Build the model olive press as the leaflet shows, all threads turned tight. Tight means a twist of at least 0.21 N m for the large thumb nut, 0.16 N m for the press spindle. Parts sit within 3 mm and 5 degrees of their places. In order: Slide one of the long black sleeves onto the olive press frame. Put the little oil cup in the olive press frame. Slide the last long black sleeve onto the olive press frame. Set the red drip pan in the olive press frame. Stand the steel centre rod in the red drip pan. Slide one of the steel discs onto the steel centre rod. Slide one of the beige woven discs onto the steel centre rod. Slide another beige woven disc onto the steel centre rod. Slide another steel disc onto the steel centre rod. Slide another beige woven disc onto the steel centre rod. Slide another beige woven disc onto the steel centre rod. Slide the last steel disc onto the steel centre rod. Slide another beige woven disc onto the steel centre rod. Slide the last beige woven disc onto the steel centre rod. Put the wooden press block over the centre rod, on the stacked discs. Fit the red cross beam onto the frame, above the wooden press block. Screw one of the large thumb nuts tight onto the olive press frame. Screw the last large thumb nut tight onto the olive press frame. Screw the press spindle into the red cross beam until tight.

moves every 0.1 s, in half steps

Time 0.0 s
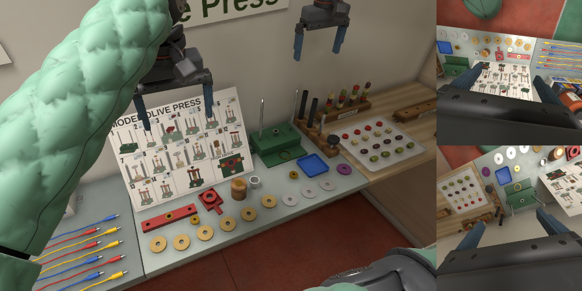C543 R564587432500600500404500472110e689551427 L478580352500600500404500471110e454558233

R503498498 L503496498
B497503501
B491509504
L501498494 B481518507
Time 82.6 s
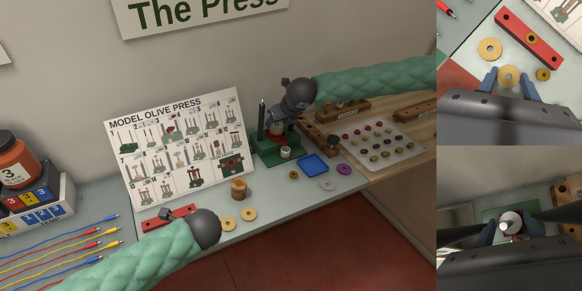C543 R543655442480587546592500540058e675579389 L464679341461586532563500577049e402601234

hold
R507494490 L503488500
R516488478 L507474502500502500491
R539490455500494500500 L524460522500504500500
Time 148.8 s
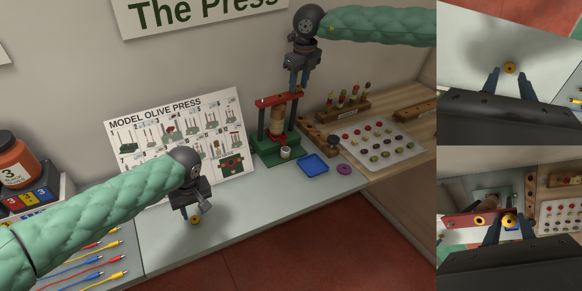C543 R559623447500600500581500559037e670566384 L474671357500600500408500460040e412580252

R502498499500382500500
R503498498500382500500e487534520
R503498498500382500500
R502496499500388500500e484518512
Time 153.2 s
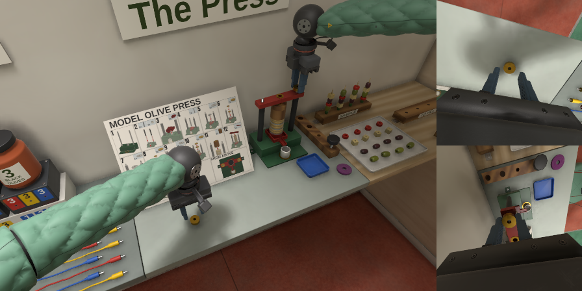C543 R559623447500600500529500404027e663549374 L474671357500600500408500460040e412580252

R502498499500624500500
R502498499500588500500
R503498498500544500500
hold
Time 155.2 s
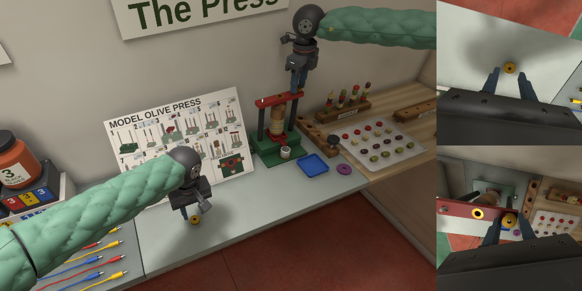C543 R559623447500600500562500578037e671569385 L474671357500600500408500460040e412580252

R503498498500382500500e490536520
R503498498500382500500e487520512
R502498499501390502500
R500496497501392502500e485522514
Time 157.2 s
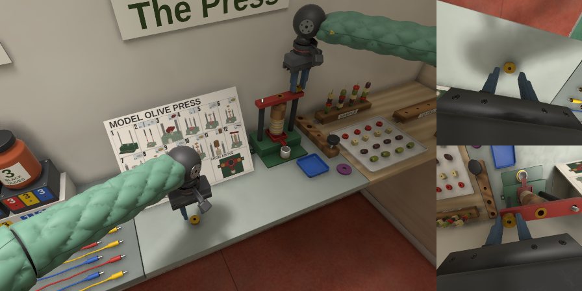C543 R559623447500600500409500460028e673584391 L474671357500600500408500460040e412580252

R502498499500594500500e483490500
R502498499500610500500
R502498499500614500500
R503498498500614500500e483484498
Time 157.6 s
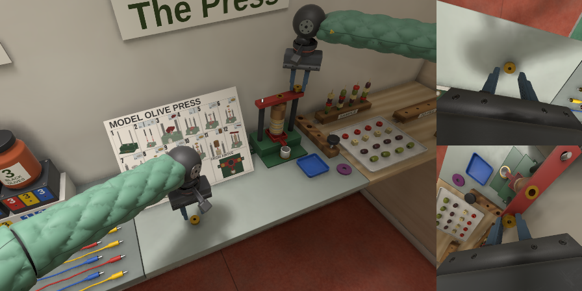C543 R559623447500600500406500535027e672580390 L474671357500600500408500460040e412580252

R503498498500614500500
R503498498500616500500
R503498498500618500500e480482497
R502498499500620500500
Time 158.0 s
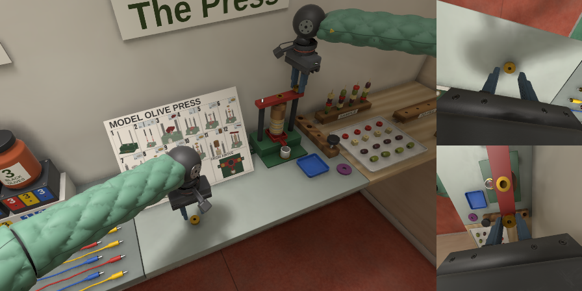C543 R559624447500600500463500593027e672575388 L474671357500600500408500460040e412580252

R502498499500622500500
R502498499500618500500e478480494
R502498499500618500500
R502498499500618500500
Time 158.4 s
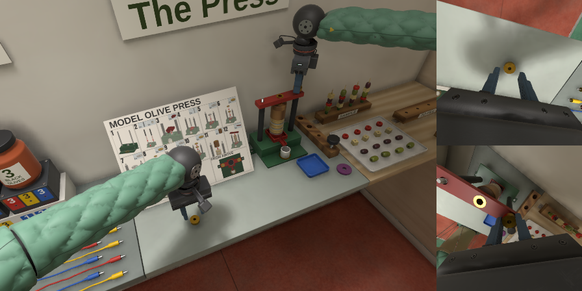C543 R559624447500600500546500589027e671569385 L474671357500600500408500460040e412580252

R502498499500622500500e475476494
R502498499500620500500
R502498499500618500500
R502498499500618500500e471476492
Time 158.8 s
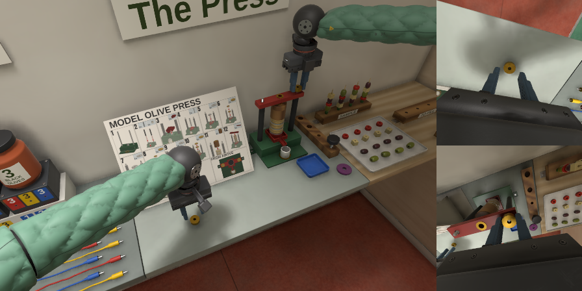C543 R559624447500600500597500523027e669563383 L474671357500600500408500460040e412580252

R502498499500618500500
R502498499500618500500
R502498499500620500500e467472490
R502498499500620500500
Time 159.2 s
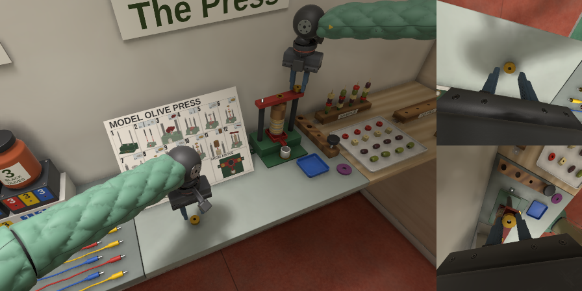C543 R559624447500600500581500442027e666556379 L474671357500600500408500460040e412580252

R502498499500620500500
R502498499500622500500e459468486
R502498499500624500500
R502498499500624500500
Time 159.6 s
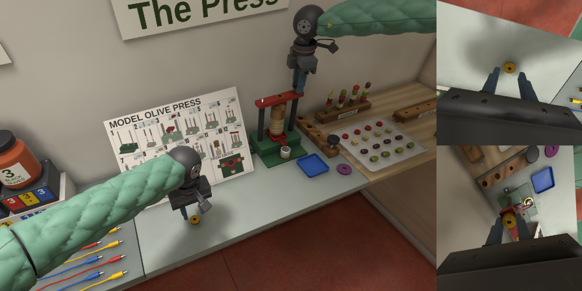C543 R559624447500600500506500400027e662547373 L474671357500600500408500460040e412580252

R502498499500590500500
R502496499500540500500
hold
hold
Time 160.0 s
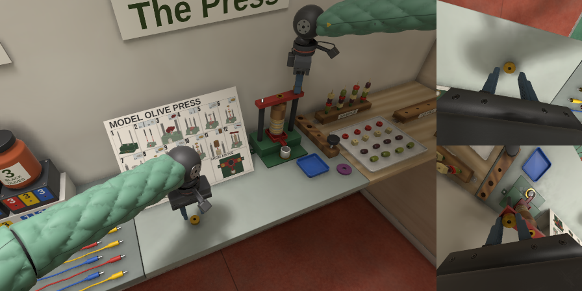C543 R559624447500600500477500403027e659543371 L474671357500600500408500460040e412580252

R502498499500486500510e493526520
R502496499500468500500e505544534
R502496499500432500500
R503498498500396500500
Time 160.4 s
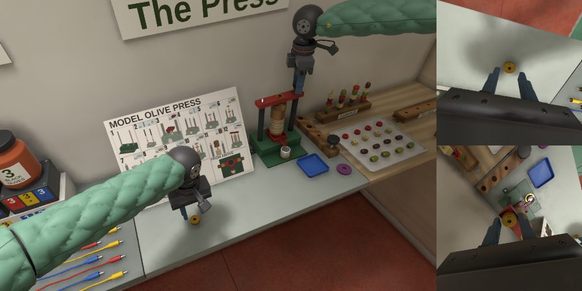C543 R559624447500600500510500401037e662548374 L474671357500600500408500460040e412580252

R503498498500378500500
R503496498500376500500
R503496498500380500500
R503498498500380500500e498546527
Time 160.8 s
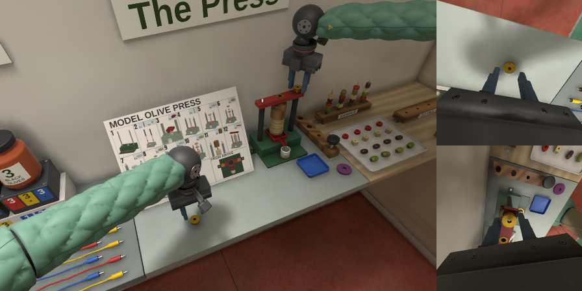C543 R559624447500600500582500443037e667557380 L474671357500600500408500460040e412580252

R503498498500382500500
R503498498500378500500
R504498499500380500500e495542524
R502498499500380500500
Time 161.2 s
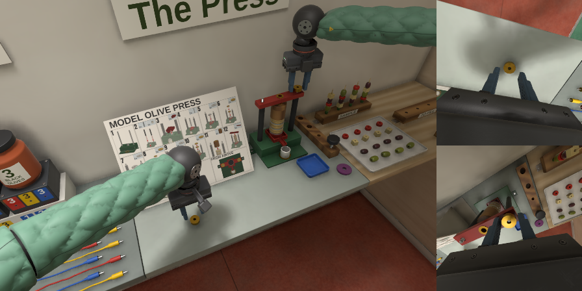C543 R559624447501600500597499525037e670565383 L474671357500600500408500460040e412580252

R500496497500380500500
R502498499500380500500e491538522
R504498499498386501500
R503498498498392501500e489530516
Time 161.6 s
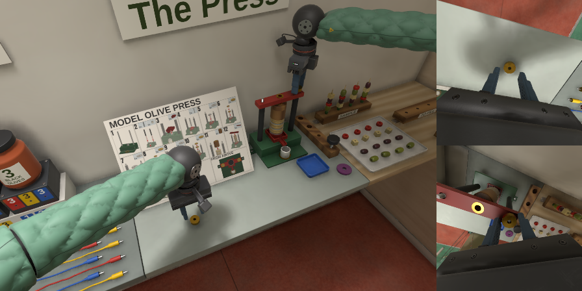C543 R559624447500600500545500589037e671571386 L474671357500600500408500460040e412580252

R503498498500394500500e486518511
R500498497501388502500
R500496497500382500500e486526515
R502498499500380500500
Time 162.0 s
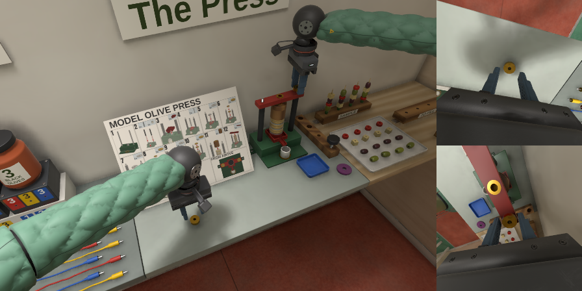C543 R559624447500600500467500594037e672574387 L474671357500600500408500460040e412580252

R502496499500382500500
R503500498500384500500e486532515
R503498498500384500500
R503496498500384500500e485526514
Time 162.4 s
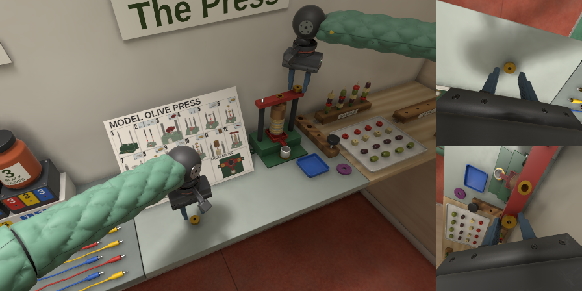C543 R559624447500600500408500539037e672579389 L474671357500600500408500460040e412580252

R502496499500384500500
R502496499500384500500
R503500498500386500500e487528512
R502498499500404500500
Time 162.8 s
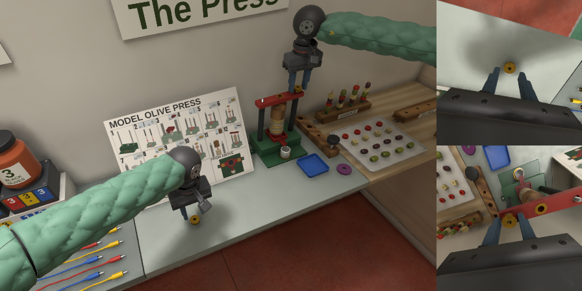C543 R559624447500600500408500460037e673584391 L474671357500600500408500460040e412580252

R502496499500444500500
hold
hold
R502498496500512500482
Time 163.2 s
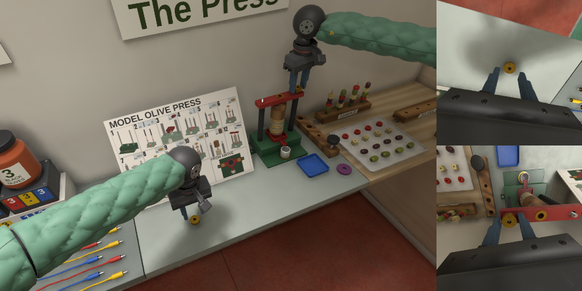C543 R559624447500600500415500447037e673585391 L474671357500600500408500460040e412580252

R502498496500530500500
R502498499500564500500e481492502
R502496499500594500500
R502496499500612500500
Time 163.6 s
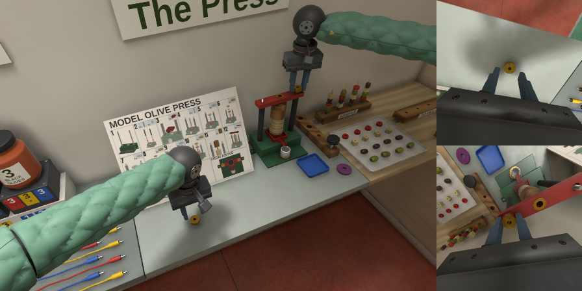C543 R559624447500600500400500495029e673583391 L474671357500600500408500460040e412580252

R502496499500614500500e482486499
R502496499500614500500
R502496499500614500500e482482496
R502496499500614500500
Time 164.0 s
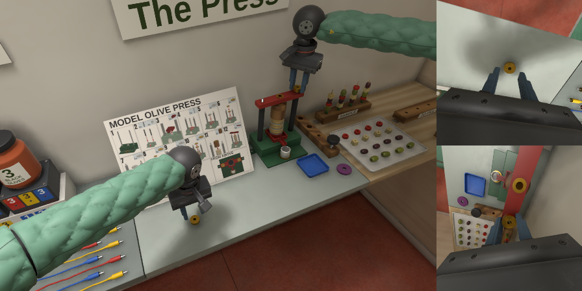C543 R559624447500600500428500569028e672578389 L474671357500600500408500460040e412580252

R502496499500618500500
R503496498500618500500e480480497
R503496498500620500500
R503496498500622500500
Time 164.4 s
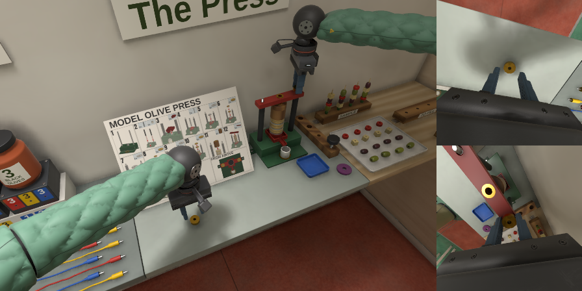C543 R559624447500600500505500600028e672573387 L474671357500600500408500460040e412580252

R503496498500620500500e476478495
R503496498499618498500
R503496498499620498500
R503496498500618500500e474478495
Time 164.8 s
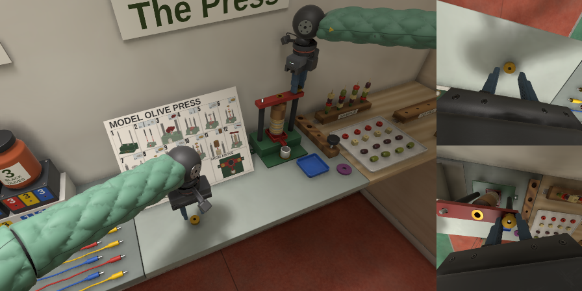C543 R559624447500600500578500562028e671568385 L474671357500600500408500460040e412580252

R503496498502620499500
R503496498500620500500e470472490
R502496496500620500500
R502496496499620498500
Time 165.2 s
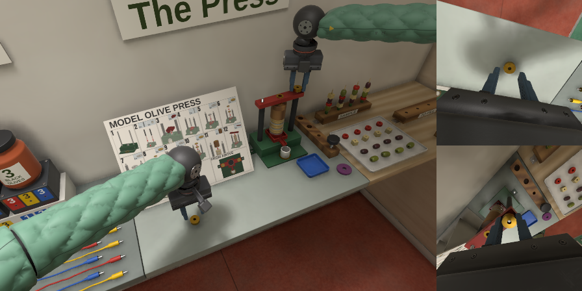C543 R559624447500600500598500481028e669560381 L474671357500600500408500460040e412580252

R502496496499620498500e466474491
R502496496500618500500
R500496497500618500500
R503496498500620500500e460470487
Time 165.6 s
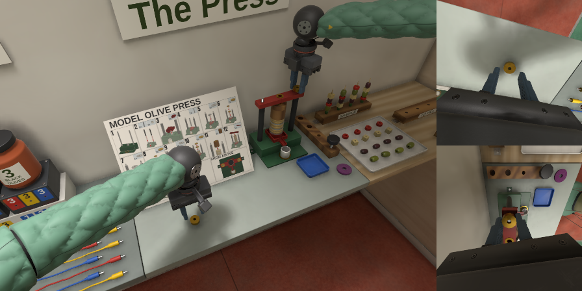C543 R559624447500600500550500414028e665553377 L474671357500600500408500460040e412580252

R503496498500620500500
R503496498499622498500
R503496498499594498500
R503496498500548500500
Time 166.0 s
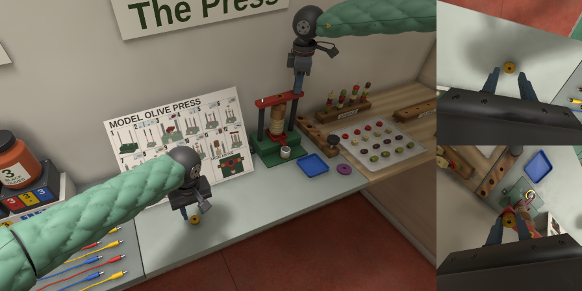C543 R559624447500600500480500402027e660545372 L474671357500600500408500460040e412580252

hold
hold
hold
hold
R503496498500496500510 L502506499
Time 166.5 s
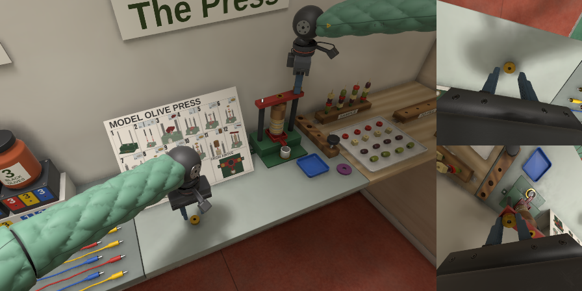C543 R559624447500600500478500402027e660544372 L474671357500600500408500460040e412580252

R503496498500488500500e494530525 L502518499
R503496498500452500500e508550537 L503532498e495530524
R504500499500412500500 L504538499e490548523
R504500502500390500500 L503534500e491546522
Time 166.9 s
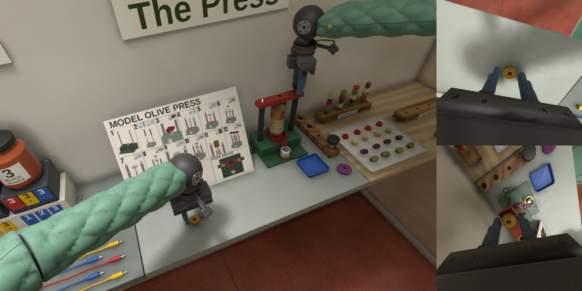C543 R559624447500600500520500402037e664550376 L474678357500600500408500460040e410585253

R503498500500384500500 L500522500
R502496496500380500500 L500508497
R504496495500382500500
R503498498500380500500e496546528 L503496498
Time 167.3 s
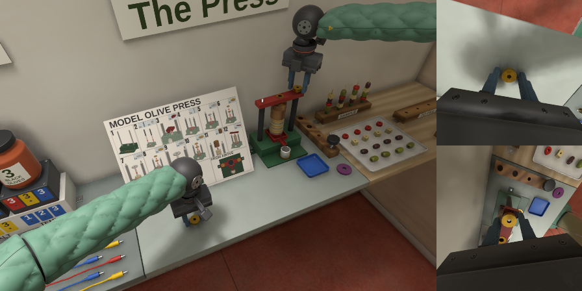C543 R559624447500600500587500451037e668559380 L474680357500600500408500460040e409588254

R503498500500380500500
R503498500500382500500
R503500498500382500500e494542522
R502498496500380500500
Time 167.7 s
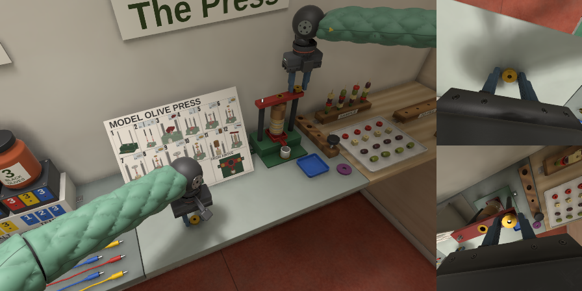C543 R559624447501600500594499534037e670566384 L474680357500600500408500460040e409588254

R503498498500380500500e490536520
R502496499498382501500
R502498499498384501500
R503498498500388500500e487522512
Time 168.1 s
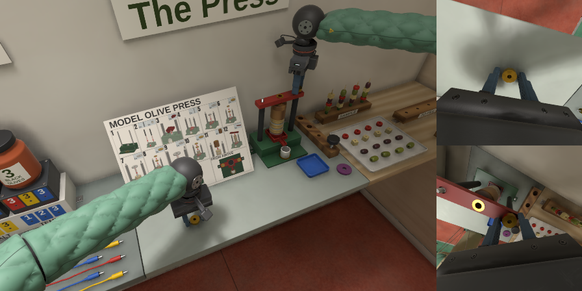C543 R559624447500600500537500593037e671572387 L474680357500600500408500460040e409588254

R503498498501392502500e486512508
R500494497501392502500
R500498497500386500500
R502498499500384500500e485530516
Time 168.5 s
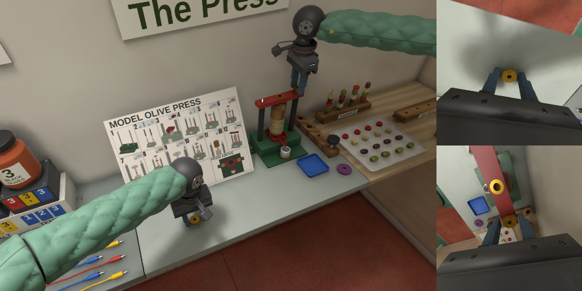C543 R559624447500600500460500592037e672576388 L474680357500600500408500460040e409588254

R504500499500380500500
R504496499500380500500
R503498498500382500500e485532516
R502496499500410500500
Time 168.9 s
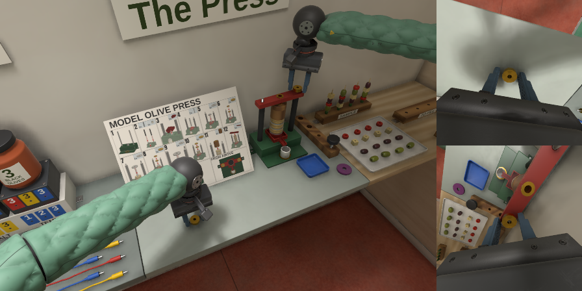C543 R559624447500600500405500532037e673580390 L474680357500600500408500460040e409588254

R500496497500454500500
hold
hold
R503498498500504500482
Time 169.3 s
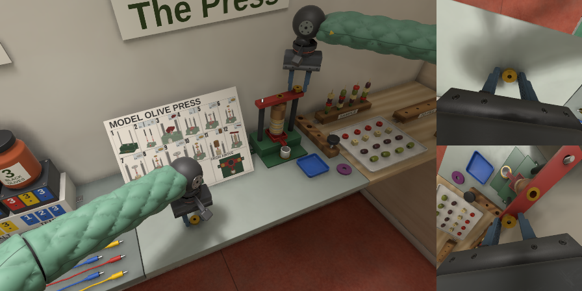C543 R559624447500600500402500522037e673581390 L474680357500600500408500460040e409588254

R503498498500514500500
R503496500500530500500
R502496499500564500500e481494502
R502496499500596500500
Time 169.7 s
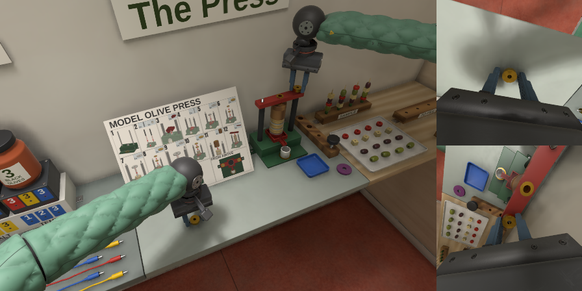C543 R559624447500600500415500552027e672580390 L474680357500600500408500460040e409588254

R502496499500612500500e480482497
R503496500500616500500
R503496500500618500500e478480497
R504496499500620500500
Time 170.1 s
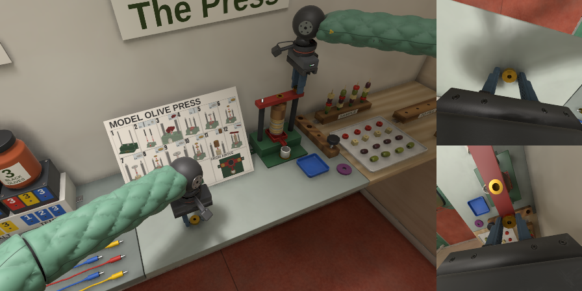C543 R559624447500600500481500598027e672575388 L474680357500600500408500460040e409588254

R503496498500618500500
R503496498500620500500e479480496
R503496498500622500500
R503496498500618500500e475476494
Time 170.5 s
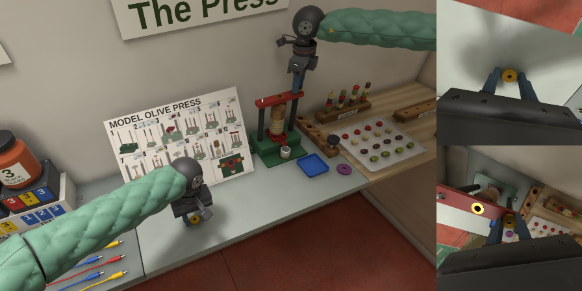C543 R559624447500600500561500579027e671570386 L474680357500600500408500460040e409588254

R503496498500618500500
R503496498500622500500
R503496498500620500500e472476493
R503496498500618500500
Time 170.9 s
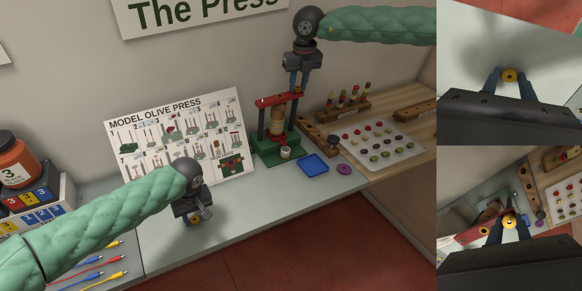C543 R559624447500600500600500505027e669563383 L474680357500600500408500460040e409588254

R503496498500606500500
R502496496500564500500
R503496498500524500500
hold
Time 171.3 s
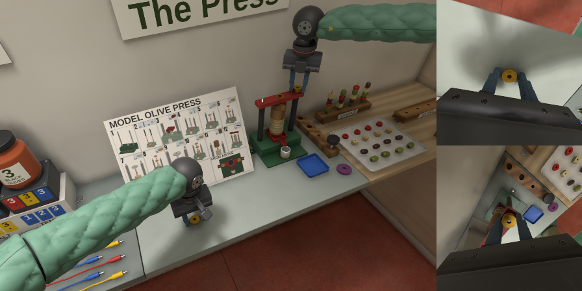C543 R559624447500600500595500468029e668560381 L474680357500600500408500460040e409588254

hold
R503496500500502500527 L502496499500500500479
hold
hold
hold
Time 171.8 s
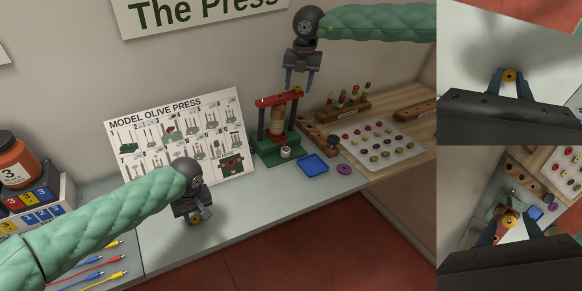C543 R559624447500600500595500467056e668560381 L474680357500600500408500460029e409588254

hold
R502498496
R502492496e481502504 L504494502500498500500
R503476498500498500500 L511486512500490500500
R508462497500484500500 L523472527500480500500
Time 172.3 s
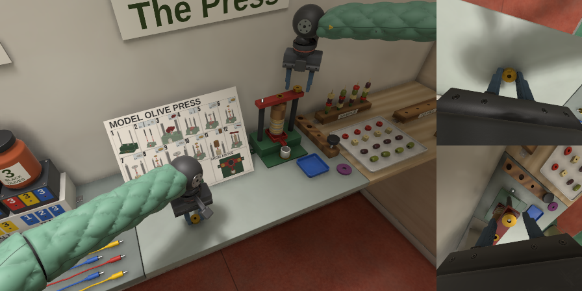C543 R559622447500600500595500468056e668558380 L474679358500600500409500458029e410588255

R519462488500448500500 L540452550501466502500
R531472484500416500500 L553434570501452502500e548456584
R540494480500392500500e532536513 L564420584500442500500e561446594
R541514479498382501500e535544516 L568418589500438500500e567448595
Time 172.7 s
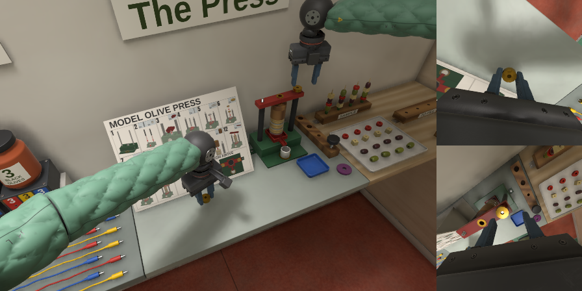C543 R564617444500600500598499520056e674561380 L484667371500600500427500431029e418579268

R540524477498378501500e536550518 L566418590500438500500e570454592
R537524477500378500500e535550516 L565418589502438499500e573456590
R536524475500378500500e534550515 L565416589502438499500e579456588
R536522475500378500500e532550513 L564418587503438500500e584458584
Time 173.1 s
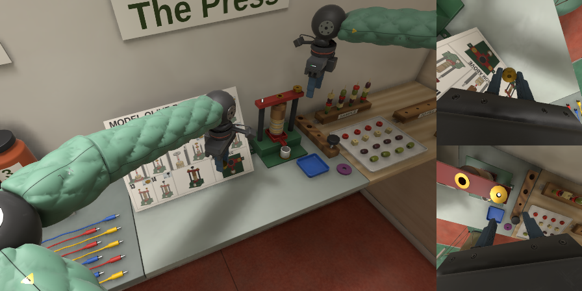C543 R572623440500600500548500588056e685570382 L497651391500600499464500407029e433567284

R536520475500380500500e531548511 L562420586501440502500e587464582
R536522475500380500500e530546510 L562420586500440500500e592468581
R535522476500380500500e529544508 L562418586502440499500e595472579
R533522477500382500500e526544508 L558420584503440500500e597476575
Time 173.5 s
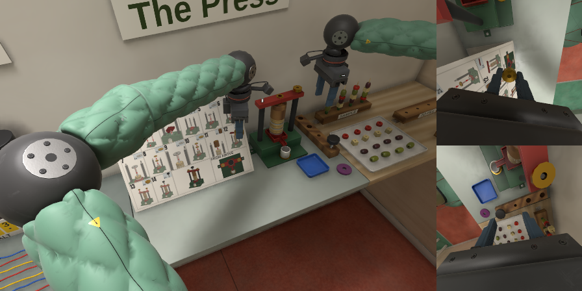C543 R580628436500600500465500594056e695578382 L510635410500600499507499400029e451558299

R533522477500384500500e525544506 L556424581501442502500e600482572
R532520476499386498500e524542505 L555428576502446499500e600490569
R532520476499384498500e524538502 L548438567502452499500
R532524476500386500500e526540501 L537452552503460500500
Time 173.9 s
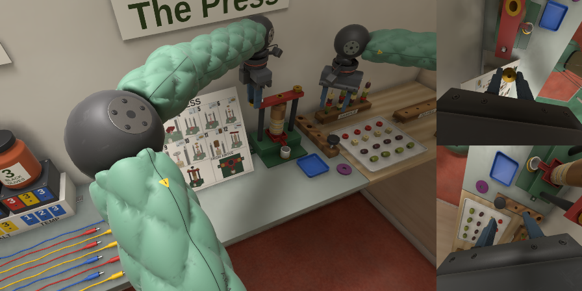C543 R587633432500600500407500536056e703586381 L522620426501600499545499411029e470552310

R530544477500388500500e527546502 L523480533501474502500
R531570479500394500500e530558503 L510504517500486500500
R521584484499426498500e518552507 L501512504
R510584490499456498500e504542509
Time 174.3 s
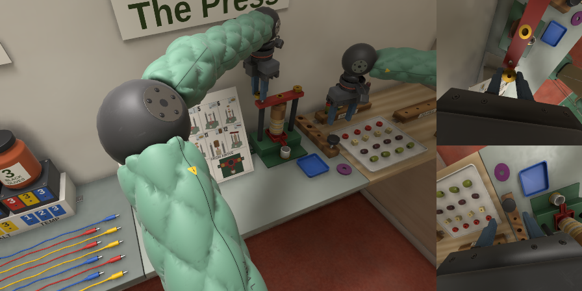C543 R593647428500600500405500468056e710595380 L525620432500600499556499417029e476552314

R502560493500482500500
R501538494
R500514497
hold
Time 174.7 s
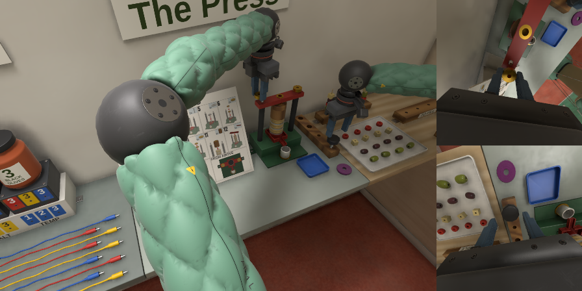C543 R594657428500600500408500460056e711599380 L525620431500600500556500417029e476552314

hold
R498496497
hold
hold
hold
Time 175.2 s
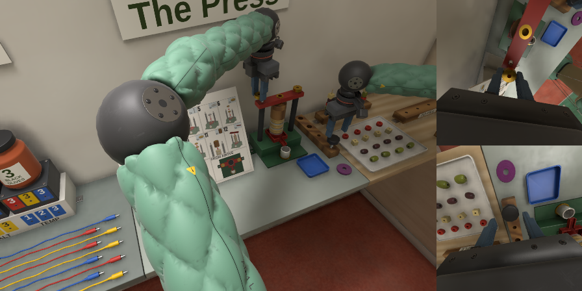C543 R594657428500600500408500460056e711599380 L525620432500600500556500417029e476552314

R496494495 L495496494
hold
hold
hold
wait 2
